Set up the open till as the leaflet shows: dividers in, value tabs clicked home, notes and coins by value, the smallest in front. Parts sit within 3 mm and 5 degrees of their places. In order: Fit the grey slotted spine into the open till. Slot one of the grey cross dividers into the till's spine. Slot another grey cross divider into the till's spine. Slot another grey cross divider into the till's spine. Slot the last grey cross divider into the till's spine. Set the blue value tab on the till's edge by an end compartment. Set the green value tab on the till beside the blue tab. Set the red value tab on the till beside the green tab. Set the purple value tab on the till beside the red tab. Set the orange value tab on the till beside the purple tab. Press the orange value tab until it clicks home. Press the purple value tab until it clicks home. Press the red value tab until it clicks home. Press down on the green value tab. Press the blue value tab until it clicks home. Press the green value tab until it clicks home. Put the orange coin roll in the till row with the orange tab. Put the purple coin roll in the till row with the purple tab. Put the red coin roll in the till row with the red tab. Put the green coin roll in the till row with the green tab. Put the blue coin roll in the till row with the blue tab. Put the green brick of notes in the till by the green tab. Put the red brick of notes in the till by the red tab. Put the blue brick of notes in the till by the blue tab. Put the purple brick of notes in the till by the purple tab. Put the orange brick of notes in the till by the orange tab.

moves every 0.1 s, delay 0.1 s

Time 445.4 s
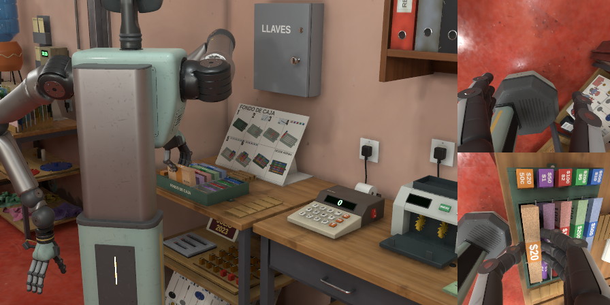C515 R452655762519597515573476564018t500480645i523516646m500516646r477516647e495538740 L341738693500600499540501592126t500576645i523426647m500426647r477426647e303600705

R500504498
R500504499
R501504499
R501504499
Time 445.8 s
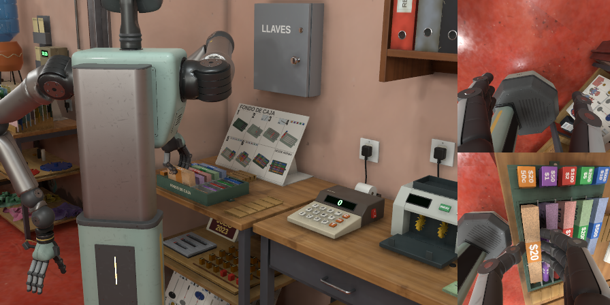C515 R452657762519597515573476564018t500480645i523516646m500516646r477516647e494539740 L341738693500600499540501592126t500576645i523426647m500426647r477426647e303600705

R501504499
R501504499
R500504499
R500504498
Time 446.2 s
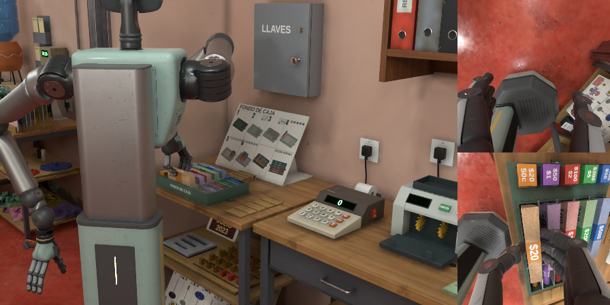C515 R452660762519597515573476564018t500480645i523516646m500516646r477516647e493541740 L341738693500600499540501592126t500576645i523426647m500426647r477426647e303600705

R501504498
R501504499
R501504499
R501504499
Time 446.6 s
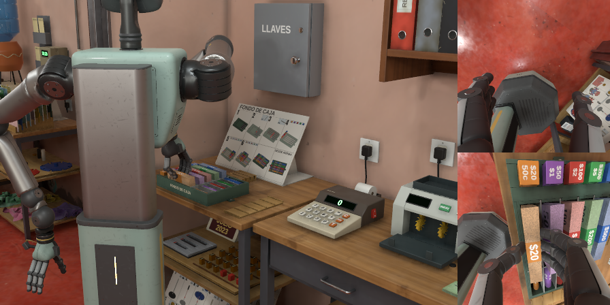C515 R452662762519597515573476564018t500480645i523516646m500516646r477516647e493543741 L341738693500600499540501592126t500576645i523426647m500426647r477426647e303600705

R501504499
R500504499
R501499499
R501498499
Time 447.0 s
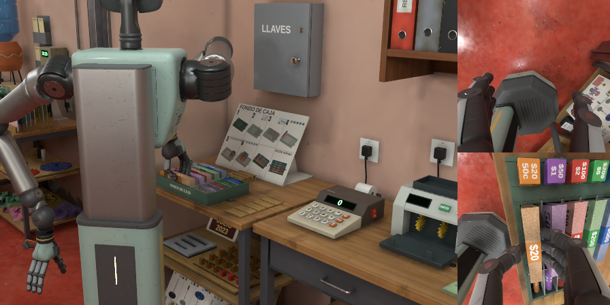C515 R452663762519597516573476564018t500481644i523516646m500516646r477516647e493544741 L341738693500600499540501592126t500576645i523426647m500426647r477426647e303600705

R501499499
hold
hold
hold
R500501499
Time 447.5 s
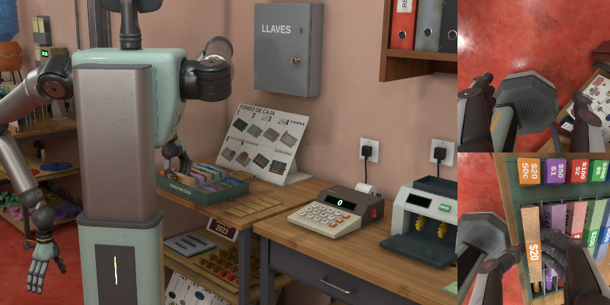C515 R452663762519597516573476564018t500480644i523516646m500516646r477516647e493544741 L341738693500600499540501592126t500576645i523426647m500426647r477426647e303600705

R500504499t500517493i500490496m500490496r500490496
Rt500506498i500496499m500496499r500496499
Rt500499500i500500501m500500501r500500501
Ri500501500m500501500r500501500
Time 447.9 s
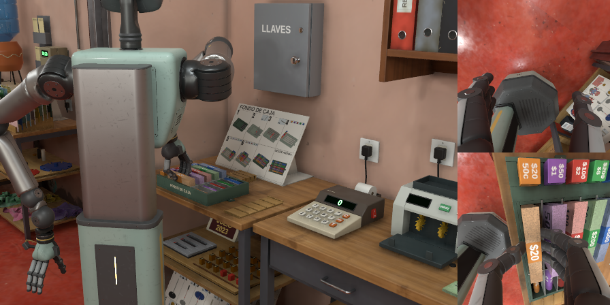C515 R452664762519597516573476564019t500480644i523517646m500517646r477517647e493544741 L341738693500600499540501592126t500576645i523426647m500426647r477426647e303600705

Rt500499500
Rt500499500i500500499m500500499r500500499
Rt500497500i500502500m500502500r500502500
Rm500502500r500502500
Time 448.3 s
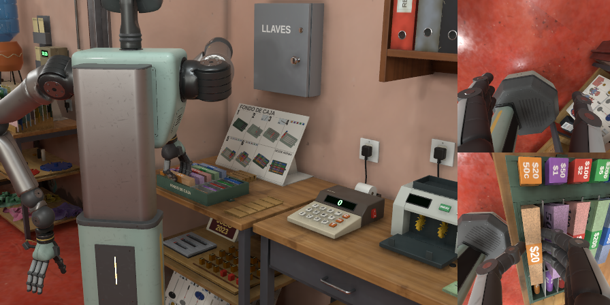C515 R452664762519597515573476564022t500479644i523519646m500519647r477519647e492545741 L341738693500600499540501592126t500576645i523426647m500426647r477426647e303600705

Rt500497500i500502500
Ri500502500
hold
R501496499
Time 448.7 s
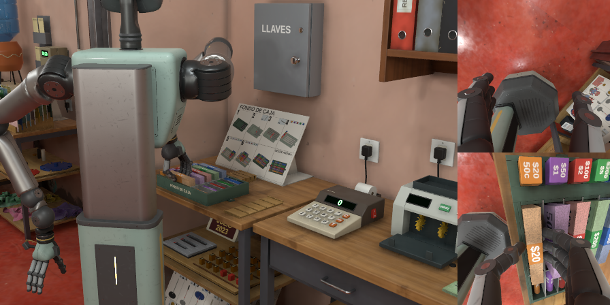C515 R452664762519597515573476564027t500476644i523521646m500521647r477521647e492545741 L341738693500600499540501592126t500576645i523426647m500426647r477426647e303600705

R501492499t500501500
R501490499
R501491498t500502500i500499500
R501494499
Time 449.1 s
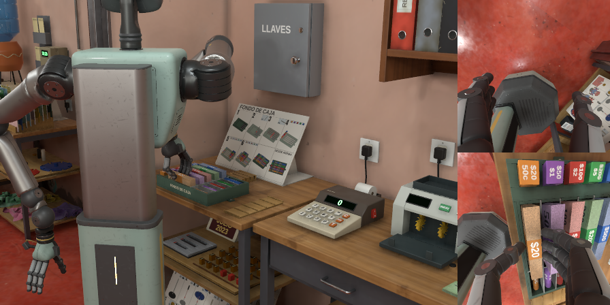C515 R452662762519597516573476564026t500477644i523521646m500521647r477521647e493543741 L341738693500600499540501592126t500576645i523426647m500426647r477426647e303600705

Ri500501500m500501500r500501500
Rt500500501i500501500
Rt500499501
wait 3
R498489496t500497500i500503500m500503500r500503500
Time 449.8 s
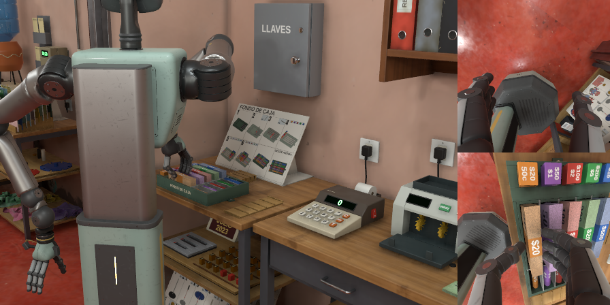C515 R452661762519597515573476564027t500477645i523522646m500522647r477522647e493542741 L341738693500600499540501592126t500576645i523426647m500426647r477426647e303600705

R494477493499500501500t500493500i500507500m500507500r500507500
R485468485497500504500t500490500i500510500m500510500r500510500
R476464476495500507500t500489500i500511500m500511500r500511500
R471462472492500510500t500488500i500511500m500511500r500511500
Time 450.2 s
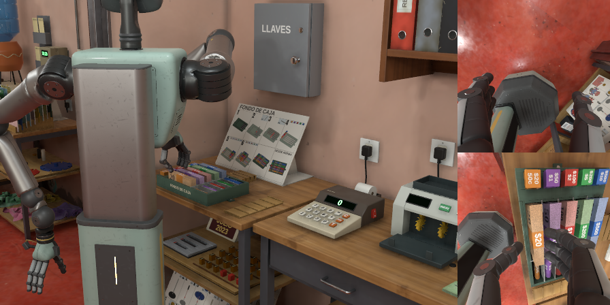C515 R448652759516598513574479564038t500471645i523527646m500527647r477527647e494537739 L341738693500600499540501592126t500576645i523426647m500426647r477426647e303600705

R471466472490500512500t500488500i500512500m500512500r500512500
R477473478493500509500t500487500i500512500m500512500r500512500
R484481484496500505500t500487500i500512500m500512500r500512500
R491491491498500503500t500487500i500512500m500512500r500512500
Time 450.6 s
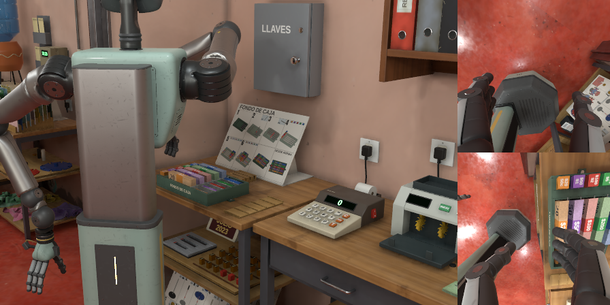C515 R436638748501600503575497566065t500458645i523541647m500541647r477541647e500530737 L341738693500600499540501592126t500576645i523426647m500426647r477426647e303600705

Rt500487500i500512500m500512500r500512500
R501499499t500487499i500512500m500512499r500512499
Rt500486499i500512500m500511499r500511499
Rt500487500i500511500m500511500r500511500
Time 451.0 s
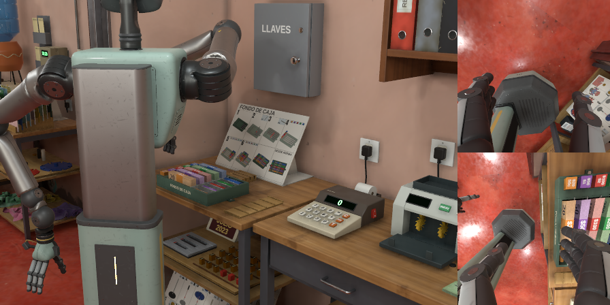C515 R433635746499600501575500566094t500444646i523555647m500555647r477555647e500530737 L341738693500600499540501592126t500576645i523426647m500426647r477426647e303600705

Rt500488500i500511500m500510500r500511500
Rt500491501i500511500m500511500r500508501
Rt500492500r500508500
Rm500505500
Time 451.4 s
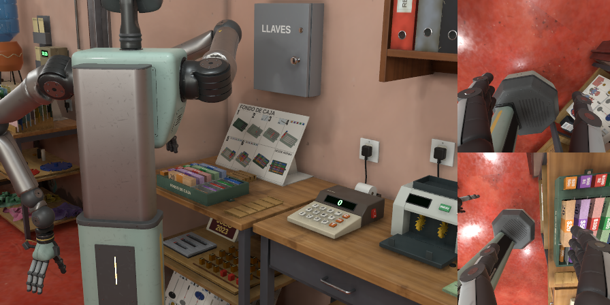C515 R433635746499600501575500566122t500430645i523570647m500569647r477569647e500530737 L341738693500600499540501592126t500576645i523426647m500426647r477426647e303600705

hold
hold
hold
hold
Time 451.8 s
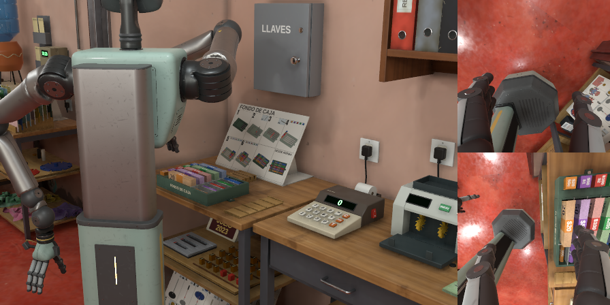C515 R434635746499600501575500566126t500425645i523574647m500574646r477574647e500530737 L341738693500600499540501592126t500576645i523426647m500426647r477426647e303600705

hold
hold
hold
hold
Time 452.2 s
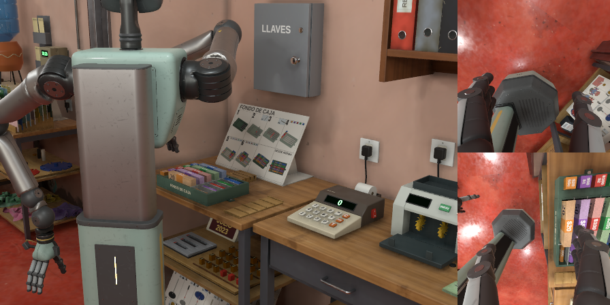C515 R434635746499600501575500566126t500424645i523574647m500574646r477574647e500530737 L341738693500600499540501592126t500576645i523426647m500426647r477426647e303600705

hold
hold
hold
hold
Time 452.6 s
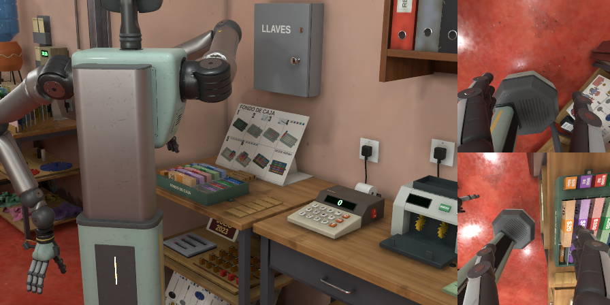C515 R434635746499600501575500566126t500424645i523574647m500574646r477574647e500530737 L341738693500600499540501592126t500576645i523426647m500426647r477426647e303600705

done
